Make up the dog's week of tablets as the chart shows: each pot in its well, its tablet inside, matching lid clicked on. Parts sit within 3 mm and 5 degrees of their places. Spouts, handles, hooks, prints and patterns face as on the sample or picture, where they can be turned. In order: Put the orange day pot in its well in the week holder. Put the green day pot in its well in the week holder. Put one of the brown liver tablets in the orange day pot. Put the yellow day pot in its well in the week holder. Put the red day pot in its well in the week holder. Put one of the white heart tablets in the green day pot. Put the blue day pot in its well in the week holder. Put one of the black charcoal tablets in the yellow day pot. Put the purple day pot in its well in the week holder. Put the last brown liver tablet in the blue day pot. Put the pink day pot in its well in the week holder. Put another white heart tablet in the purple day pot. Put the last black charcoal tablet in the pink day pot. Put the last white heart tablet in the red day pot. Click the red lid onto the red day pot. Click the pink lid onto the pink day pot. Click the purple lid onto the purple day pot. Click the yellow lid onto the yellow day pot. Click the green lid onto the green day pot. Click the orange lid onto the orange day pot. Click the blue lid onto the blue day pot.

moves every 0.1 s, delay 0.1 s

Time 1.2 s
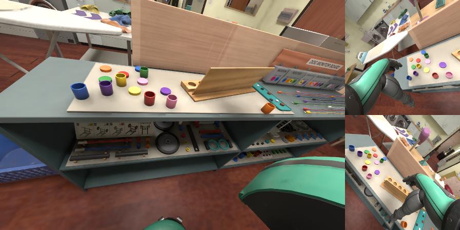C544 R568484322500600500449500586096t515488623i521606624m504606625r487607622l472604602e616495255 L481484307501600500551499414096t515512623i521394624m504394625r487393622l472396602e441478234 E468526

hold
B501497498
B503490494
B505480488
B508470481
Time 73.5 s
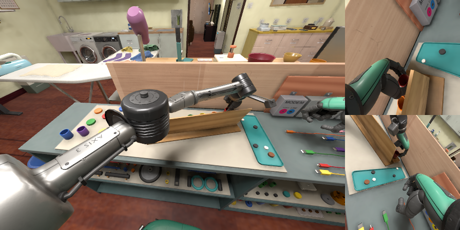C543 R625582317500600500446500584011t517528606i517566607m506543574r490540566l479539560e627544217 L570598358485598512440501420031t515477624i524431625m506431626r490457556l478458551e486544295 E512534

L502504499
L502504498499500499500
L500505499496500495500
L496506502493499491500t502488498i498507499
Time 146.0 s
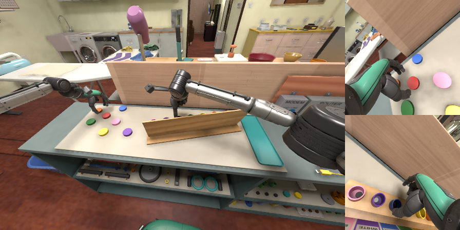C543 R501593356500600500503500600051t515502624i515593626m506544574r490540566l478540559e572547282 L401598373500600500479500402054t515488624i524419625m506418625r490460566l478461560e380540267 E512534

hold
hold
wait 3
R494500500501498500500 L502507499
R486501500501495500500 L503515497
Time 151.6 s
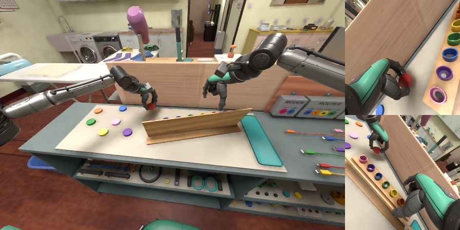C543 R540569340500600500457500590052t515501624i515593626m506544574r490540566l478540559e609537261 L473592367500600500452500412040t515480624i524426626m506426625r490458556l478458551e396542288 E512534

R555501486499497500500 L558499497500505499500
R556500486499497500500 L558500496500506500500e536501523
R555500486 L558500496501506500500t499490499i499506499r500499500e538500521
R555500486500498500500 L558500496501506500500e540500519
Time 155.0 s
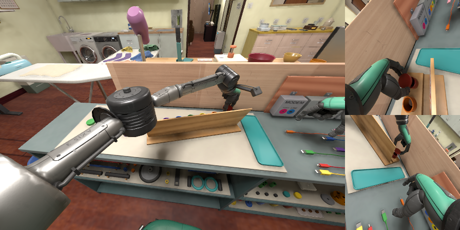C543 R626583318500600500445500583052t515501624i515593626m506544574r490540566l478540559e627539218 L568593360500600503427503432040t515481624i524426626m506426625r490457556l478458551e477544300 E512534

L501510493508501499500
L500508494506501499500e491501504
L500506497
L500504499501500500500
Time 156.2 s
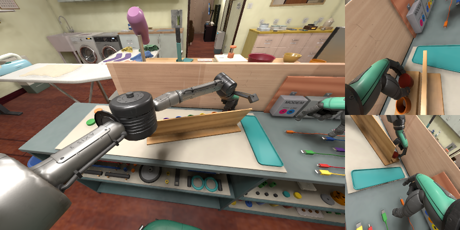C543 R626583318500600500445500583052t515501624i515593626m506544574r490540566l478540559e627539218 L569600359501600499427501432040t515481624i524426626m506426625r490457556l478458551e477547300 E512534

hold
L500500500
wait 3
L500500500500501500500t500494499i500503499m500502499
L500499500500502500500t500501500i500501500m500501500
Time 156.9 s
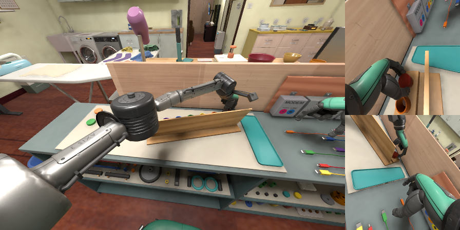C543 R626583318500600500445500583052t515501624i515593626m506544574r490540566l478540559e627539218 L569600359501600498427500432040t515481624i524426626m506426625r490457556l478458551e478547299 E512534

Li500499500m500499500
Lt500501500i500498500m500498500
L500498500t500501500i500497500m500497500
L500495500t500503500i500497500m500497500
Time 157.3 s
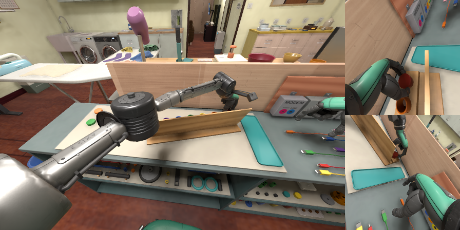C543 R626583318500600500445500583052t515501624i515593626m506544574r490540566l478540559e627539218 L569600359501600498426500433043t515483624i524425626m506425625r490457556l478458551e478547299 E512534

L500490499501500500500t500505500i500495500m500496500r500502503l500501503
L498487498502500501500t500504500r500503504
L488490489t500502500r500502507l501502506
L479497480l501501504
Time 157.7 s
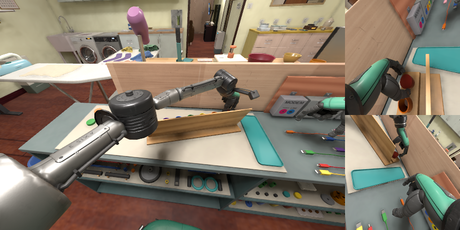C543 R626583318500600500445500583052t515501624i515593626m506544574r490540566l478540559e627539218 L569596359501600499426500433051t515487624i524420626m506420625r490459559l478459553e477545300 E512534

L481508483r500500504l500500503
L491515492l500500502e487505504
L499518498r500500502e499505500
L500520499r500500502e502506498
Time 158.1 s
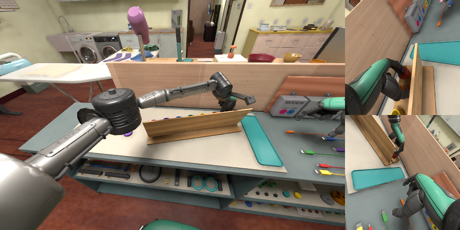C543 R626582318500600500445500583052t515501624i515593626m506544574r490540566l478540559e628539218 L563597353501600501426501433052t515487624i524419625m506420625r490460564l478460557e466547304 E512534

L499520499l501500501
R500500502 L498517499m501497501
R500493503 L499504500m501497502l501500501
R499482504500501500500 L499491500
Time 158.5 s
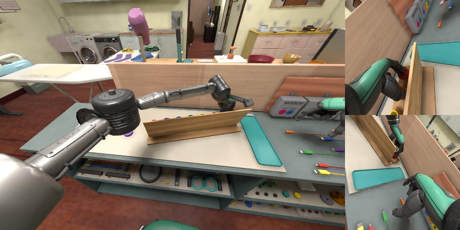C542 R626582319500600500445500583052t515501624i515593626m506544574r490540566l478540559e628539219 L564598354504600502426504433052t515487624i524420625m506421624r490460566l479460559e466547305 E512534

R494465504500502500500 L496484499m501498502
R485454504500502500500 L489481497
R470455507500503500500 L472485495500498501500m500501499
R456468512500503500500 L456491494500495500500
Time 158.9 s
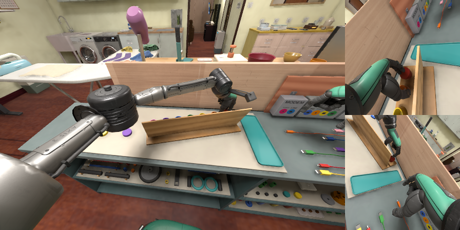C543 R623570319500600500447500585052t515501624i515593626m506544574r490540566l478540559e627537219 L561593353501600500426501433054t515487624i524419625m507418626r490460566l479461559e463545305 E512534

R447484516500503500500e498496516 L447496494499493500500e445496506
R444495517 L444498493499493500500e444495502
R443499517500502500500 L444497492499494501500
R443500516500502500500 L444495491499494501500
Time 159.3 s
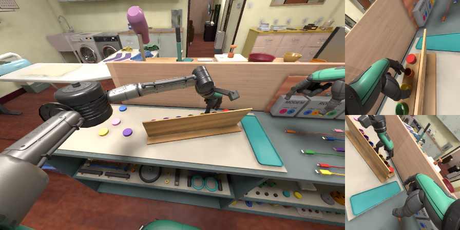C543 R604561325500600500450500587052t515501624i515593626m506544574r490540566l478540559e626536225 L542590350501600501431501427053t515487624i524419625m507419625r490460566l479461559e443543307 E512534

R442500516500503500500 L444495491499494500500
R442501517 L443496491499493500500
R442500518500502501500 L443496492499493500500e450495482
R443501517500502501500e485497534 L443497492499494500500e452494478
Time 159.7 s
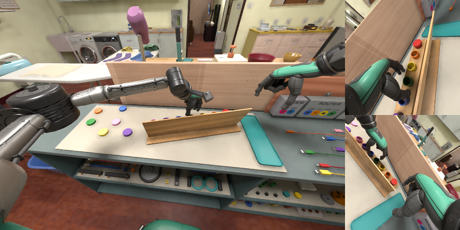C543 R580562332500600500453500588052t515501624i515593626m506544574r490540566l478540559e623536237 L519589347501600501438501421053t515487624i524419625m507419625r490460566l479461559e421543303 E512534

R443500517500503500500 L443496492499494501500e454495475
R443499516501503500500 L443495491499494501500e456495471
R442501516 L443496491499494500500e458495468
R443500517501502500500 L443496492500494500500
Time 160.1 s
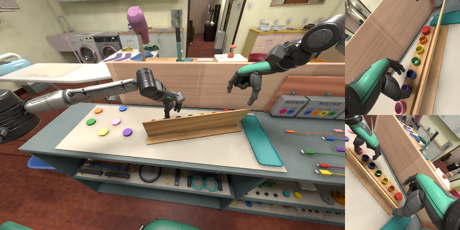C543 R557562339500600499456501590052t515501624i515593626m506544574r490540566l478540559e616535251 L496587344500600500445500416053t515487624i524419625m507419625r490460566l479461559e402541293 E512534

R443502517500502500500 L443497492500493500500
R443499517500503500500 L444495492499493500500
R443500517e462493533 L444495492499494500500
R443500516501502500500e459492530 L444496492499494501500
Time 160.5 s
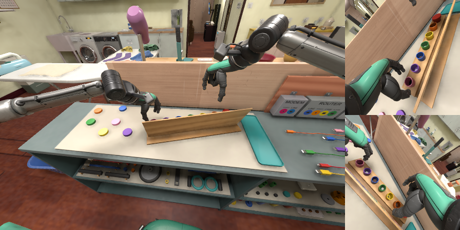C543 R534562346500600499459501591052t515501624i515593626m506544574r490540566l478540559e603534266 L473585340501600501453501412053t515487624i524419625m507419625r490460566l479461559e386539277 E512534

R443500516501502500500e457493527 L444496492500494501500
R442500516501503501500e453494525 L444495491500494500500
R443503517e451495522 L444496491500494500500
R444505517501503500500 L444495492500493500500
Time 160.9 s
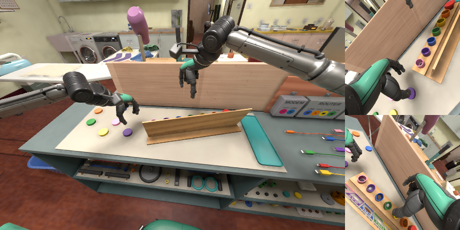C543 R510562353500600499462501592052t515501624i515593626m506544574r490540566l478540559e585531278 L451584337500600500461500408053t515487624i524419625m507419625r490460566l479461559e377536259 E512534

R450516515501503500500 L449496493499494500500
R458531512501503500500 L456496493499495500500
R474546509500503500500 L468498495500496501500
R488554505 L480499497
